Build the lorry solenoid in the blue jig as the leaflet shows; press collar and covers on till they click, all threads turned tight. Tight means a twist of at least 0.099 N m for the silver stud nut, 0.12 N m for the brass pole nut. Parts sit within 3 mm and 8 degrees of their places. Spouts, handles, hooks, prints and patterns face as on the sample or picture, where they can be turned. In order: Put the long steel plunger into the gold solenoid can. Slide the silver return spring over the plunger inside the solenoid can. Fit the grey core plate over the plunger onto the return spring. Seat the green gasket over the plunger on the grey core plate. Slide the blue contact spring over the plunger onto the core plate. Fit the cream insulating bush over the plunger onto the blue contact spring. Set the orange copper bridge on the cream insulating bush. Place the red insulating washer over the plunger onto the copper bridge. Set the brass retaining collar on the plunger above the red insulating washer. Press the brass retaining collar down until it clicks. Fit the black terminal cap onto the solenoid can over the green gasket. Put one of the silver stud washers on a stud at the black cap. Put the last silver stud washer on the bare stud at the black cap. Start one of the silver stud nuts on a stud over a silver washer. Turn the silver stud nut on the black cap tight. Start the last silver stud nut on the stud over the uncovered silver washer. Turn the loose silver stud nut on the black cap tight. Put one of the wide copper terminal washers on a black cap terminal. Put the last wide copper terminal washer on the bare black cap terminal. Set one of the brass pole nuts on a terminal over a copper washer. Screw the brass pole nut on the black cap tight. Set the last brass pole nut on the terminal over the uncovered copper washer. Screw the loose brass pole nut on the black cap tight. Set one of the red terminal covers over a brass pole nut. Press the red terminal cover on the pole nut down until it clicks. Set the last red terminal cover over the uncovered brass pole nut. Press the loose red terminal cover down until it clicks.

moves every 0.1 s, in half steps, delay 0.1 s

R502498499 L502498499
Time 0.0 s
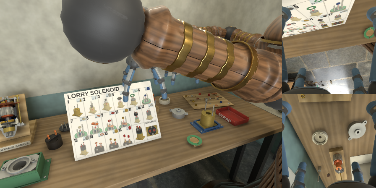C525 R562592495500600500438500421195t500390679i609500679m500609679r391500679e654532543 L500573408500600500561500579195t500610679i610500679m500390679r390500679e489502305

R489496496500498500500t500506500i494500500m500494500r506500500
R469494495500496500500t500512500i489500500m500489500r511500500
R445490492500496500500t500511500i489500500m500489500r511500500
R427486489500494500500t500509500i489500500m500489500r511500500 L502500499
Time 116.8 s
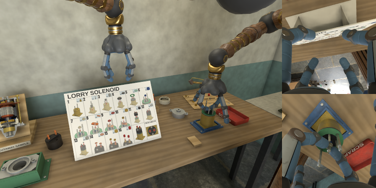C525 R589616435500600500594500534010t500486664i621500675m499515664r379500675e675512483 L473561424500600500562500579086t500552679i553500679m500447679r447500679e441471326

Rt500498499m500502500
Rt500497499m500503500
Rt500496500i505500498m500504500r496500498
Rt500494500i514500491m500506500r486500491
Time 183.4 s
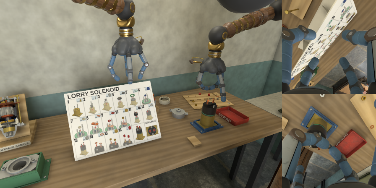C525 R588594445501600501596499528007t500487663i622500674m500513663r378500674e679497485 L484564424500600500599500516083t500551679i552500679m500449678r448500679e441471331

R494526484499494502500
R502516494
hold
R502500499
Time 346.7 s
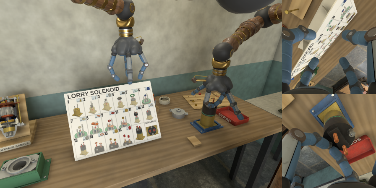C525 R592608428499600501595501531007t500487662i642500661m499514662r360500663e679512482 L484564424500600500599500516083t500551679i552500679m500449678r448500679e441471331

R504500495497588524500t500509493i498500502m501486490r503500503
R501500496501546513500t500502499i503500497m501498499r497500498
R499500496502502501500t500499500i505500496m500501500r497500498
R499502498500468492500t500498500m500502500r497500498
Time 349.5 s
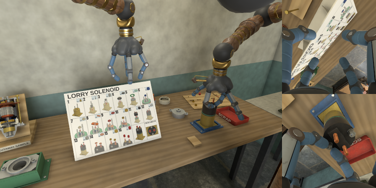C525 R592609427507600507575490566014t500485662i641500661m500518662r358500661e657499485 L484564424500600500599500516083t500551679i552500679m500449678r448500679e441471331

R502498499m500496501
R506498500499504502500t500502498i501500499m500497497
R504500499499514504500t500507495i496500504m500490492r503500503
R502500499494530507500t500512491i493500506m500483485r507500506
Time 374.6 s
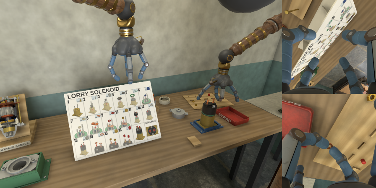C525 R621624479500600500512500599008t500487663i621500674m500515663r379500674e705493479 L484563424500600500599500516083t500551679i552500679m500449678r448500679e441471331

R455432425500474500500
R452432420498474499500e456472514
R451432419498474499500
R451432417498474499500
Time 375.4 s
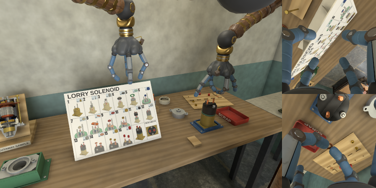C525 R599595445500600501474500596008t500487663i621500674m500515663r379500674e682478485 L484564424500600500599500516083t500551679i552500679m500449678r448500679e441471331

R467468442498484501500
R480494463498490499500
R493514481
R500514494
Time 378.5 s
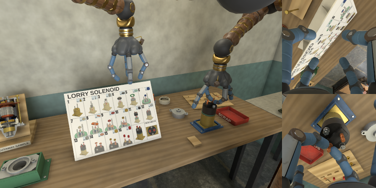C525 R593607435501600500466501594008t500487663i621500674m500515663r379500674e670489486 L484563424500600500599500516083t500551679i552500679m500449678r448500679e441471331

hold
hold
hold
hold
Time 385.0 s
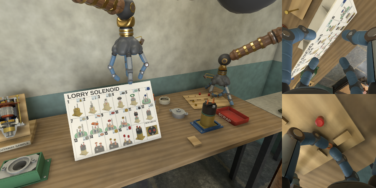C525 R641641520500600500597500524010t500485662i643500661m500515662r358500661e713512472 L484563424500600500599500516083t500551679i552500679m500449678r448500679e441472331

R501482498i492500506r508500506
R501476498i492500506r508500506
R501470498i492500505
R502464499i492500505r506500504
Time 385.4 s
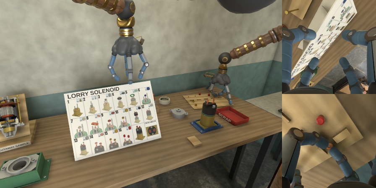C525 R641638520500600500597500524010t500485663i633500668m500515662r367500668e715509473 L484563424500600500599500516083t500551679i552500679m500449678r448500679e441471331

R502470499t500503498i493500504
Ri492500504
Rr503500501
hold
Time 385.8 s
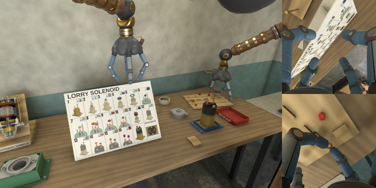C525 R641633520500600500597500524010t500485663i623500673m500515662r371500671e716506473 L484563424500600500599500516083t500551679i552500679m500449678r448500679e441471331

Rr503500501
R498490493500496500500r505500503
R491476481500492500500
R478462462500482500500
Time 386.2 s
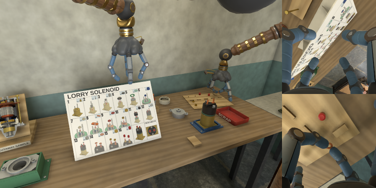C525 R640632519500600500597500526010t500486663i621500674m500515662r376500673e716504473 L484563424500600500599500516083t500551679i552500679m500449678r448500679e441471331

R463456439500468500500
R450452421500456500500
R442450406500448500500
R438450399498444499500
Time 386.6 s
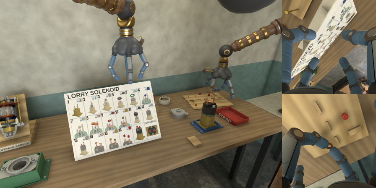C525 R631622505500600501586500550010t500486663i621500674m500515662r378500675e715496475 L484563424500600500599500516083t500551679i552500679m500449678r448500679e441471331

R436452398498442499500
R436452398498442499500e459476519
R438450397498444499500e455474520
R436450396498444501500
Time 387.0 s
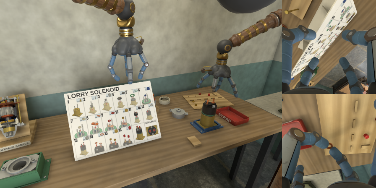C525 R617611483500600501557499582010t500486663i621500674m500515662r378500675e706488479 L484563424500600500599500516083t500551679i552500679m500449678r448500679e441471331

R436452396498444501500
R436452398498444499500
R436452398498444499500
R436452398498444499500
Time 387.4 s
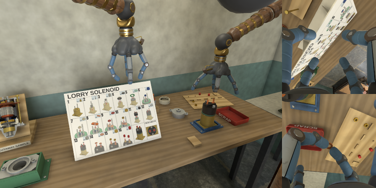C525 R603601461500600501517499599010t500486663i621500674m500515662r378500675e690482484 L484563424500600500599500516083t500551679i552500679m500449678r448500679e441471331

R438454397498444499500
R442460404499450502500
R450472415499456502500
R464490438498468499500
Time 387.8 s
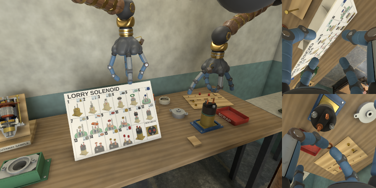C525 R589592439500600501477499597010t500486663i621500674m500515662r378500675e669478486 L484564424500600500599500516083t500551679i552500679m500449678r448500679e441471331

R481512465498486499500
R494520486
hold
R502500499
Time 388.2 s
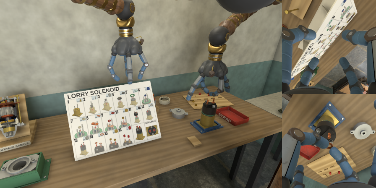C525 R585594432500600500467500594010t500486663i621500674m500515662r378500675e662480486 L484564424500600500599500516083t500551679i552500679m500449678r448500679e441471331

hold
hold
hold
hold
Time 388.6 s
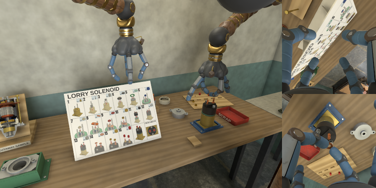C525 R585593432500600500467500594010t500486663i621500674m500515662r378500675e663480486 L484563423500600500599500516083t500551679i552500679m500449678r448500679e441471331

hold
hold
hold
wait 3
R502512499
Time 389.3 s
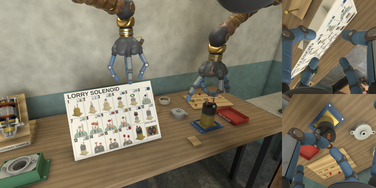C525 R585593432500600500467500594010t500486663i621500674m500515662r378500675e663480486 L484563424500600500599500516083t500551679i552500679m500449678r448500679e441471331

R502524499
R503528497
R503524497
R502518499
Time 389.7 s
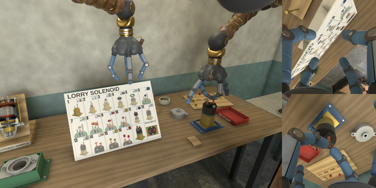C525 R584599432500600500467500594010t500486663i621500674m500515662r378500675e661484486 L484564424500600500599500516083t500551679i552500679m500449678r448500679e441471331

R502512499
R502506499
R502504499
R504504499
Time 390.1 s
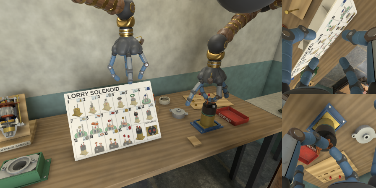C525 R584601432500600500467500594010t500486663i621500674m500515662r378500675e661486486 L484563424500600500599500516083t500551679i552500679m500449678r448500679e441471331

R504504499
R502506499
R502508499
R502512499
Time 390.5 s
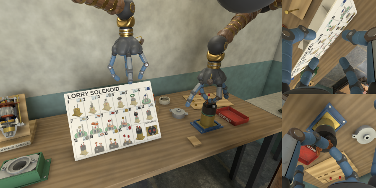C525 R585603432500600500467500594010t500486663i621500674m500515662r378500675e661487486 L484563424500600500599500516083t500551679i552500679m500449678r448500679e441471331

R502516499
R502518499
R502516499
R502510499
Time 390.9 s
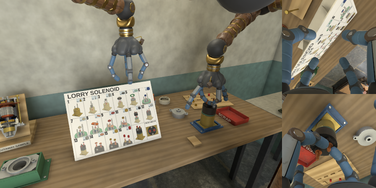C525 R585607432500600500467500594010t500486663i621500674m500515662r378500675e660490486 L484563424500600500599500516083t500551679i552500679m500449678r448500679e441471331

R502506499
hold
hold
hold
Rt500502499m500498499
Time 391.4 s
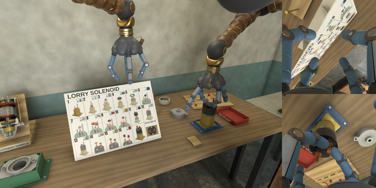C525 R585607432500600500467500594010t500486663i621500674m500515662r378500675e660490486 L484563424500600500599500516083t500551679i552500679m500449678r448500679e441471331

Rt500500499m500499500
Rt500499500m500501500
Rt500498500m500502500
Rt500497501m500503500
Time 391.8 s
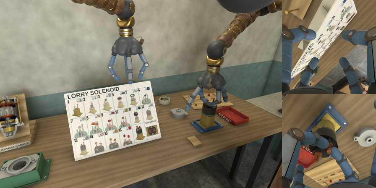C525 R585607432500600500467500594011t500485662i621500674m500516663r378500675e660490486 L484563424500600500599500516083t500551679i552500679m500449678r448500679e441471331

Rt500494500i512500493m500506500r488500493
Ri515500491r484500490
Rt500496500i516500490r484500489
Ri512500492r488500491
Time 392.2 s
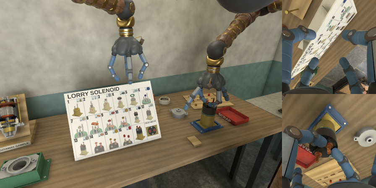C525 R585607432500600500467500594023t500479663i634500666m500521662r365500666e660490486 L484563424500600500599500516083t500551679i552500679m500449678r448500679e441471331

Ri510500493r490500492
R502492499i508500494r493500494
R502476499
R498460501r499500499e504476501
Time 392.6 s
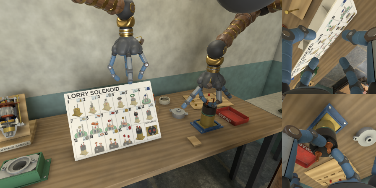C525 R585605432500600500467500595024t500478663i645500658m500522663r357500660e661489486 L484564424500600500599500516083t500551679i552500679m500449678r448500679e441471331

R490446507500502500500r496500496e504470501
R471458523500510500500t500498500m500502500
R441490545500520500500r496500496
R432520568500528500500
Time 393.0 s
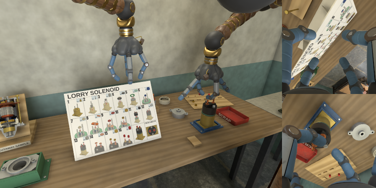C525 R577598438500600500475500597026t500477663i645500658m500523663r357500660e659485486 L484563423500600500599500516083t500551679i552500679m500449678r448500679e441471331

R448540585500530500500i501500499
R481550594502532501500r496500496
R516554596501532502500
R542556593501532502500
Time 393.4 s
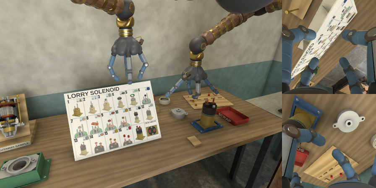C525 R571608458501600499498501600027t500476663i645500659m500523663r357500660e660492486 L484564424500600500599500516083t500551679i552500679m500449678r448500679e441471331

R555554589501530502500r497500497
R559552584502530501500
R560554582502530501500
R552552571502528501500
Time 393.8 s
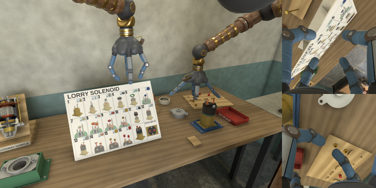C525 R583620477500600499521500598027t500476663i645500659m500523663r358500661e673498486 L484563424500600500599500516083t500551679i552500679m500449678r448500679e441471331

R543548558502524501500r497500497
R532540540502516501500
R519532522
R508522509r497500497
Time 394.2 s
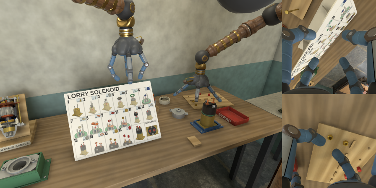C525 R590630486500600499534500594027t500476663i645500659m500523663r359500662e678503484 L484563424500600500599500516083t500551679i552500679m500449678r448500679e441471331

R504508501
Rr497500497
Rr497500497
Rr497500497
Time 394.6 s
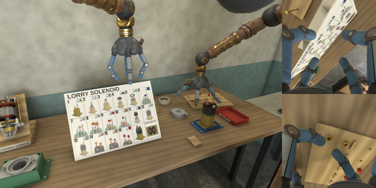C525 R590631487500600500533500594027t500476663i645500659m500523663r361500663e678504484 L484564424500600500599500516083t500551679i552500679m500449678r448500679e441471331

R502506499r497500497
R502518499r497500497e495522496
R502528499
R502534499i502500498
R502532501r494500495
